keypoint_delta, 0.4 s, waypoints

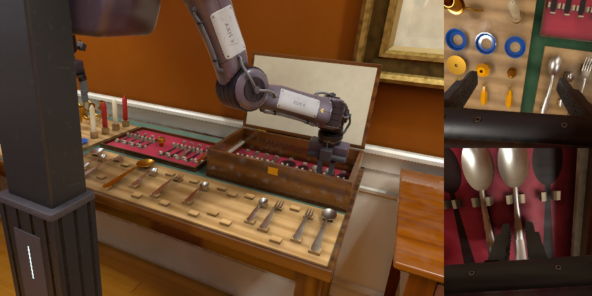R 336 458 993, 5 99 11, 90 0 -44, 19. L -496 290 1198, 2 99 15, 91 5 -41, 110. Base. Camera 495, 2 36 93, 100 -5 0

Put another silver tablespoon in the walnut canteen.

R465430425530498519548486509 L499500500501500499501500499 B500500500
